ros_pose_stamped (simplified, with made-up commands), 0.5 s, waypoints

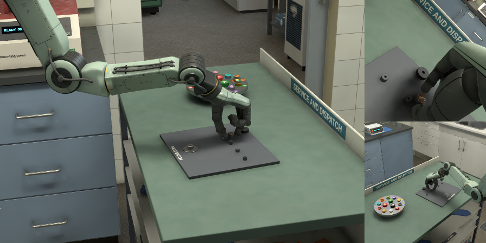R 655 -149 912, 5 1 -100, 98 21 5, 13, tips 20 34 148, 20 79 150, 8 53 89, -13 48 80. Base. Camera 75 -1654 1640, 25 88 -39, 96 -29 -3
pose: {position: {x: 0.6552, y: -0.1491, z: 0.9115}, orientation: {x: 0.630, y: 0.776, z: 0.021, w: 0.017}}
gripper: {position: 0.0128}
thumb: {thumb_x: 0.0196, thumb_y: 0.0336, thumb_z: 0.1485}
index: {index_x: 0.0204, index_y: 0.0785, index_z: 0.1497}
middle: {middle_x: 0.0083, middle_y: 0.0526, middle_z: 0.0893}
ring: {ring_x: -0.0134, ring_y: 0.0483, ring_z: 0.0798}
base: {forward: 0.0000, left: 0.0000, turn_left: 0.000}

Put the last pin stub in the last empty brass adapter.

pose: {position: {x: 0.6552, y: -0.1490, z: 0.9117}, orientation: {x: 0.630, y: 0.776, z: 0.021, w: 0.017}}
gripper: {position: 0.0042}
thumb: {thumb_x: 0.0198, thumb_y: 0.0405, thumb_z: 0.1485}
index: {index_x: 0.0216, index_y: 0.0736, index_z: 0.1497}
middle: {middle_x: 0.0082, middle_y: 0.0523, middle_z: 0.0892}
ring: {ring_x: -0.0133, ring_y: 0.0483, ring_z: 0.0799}
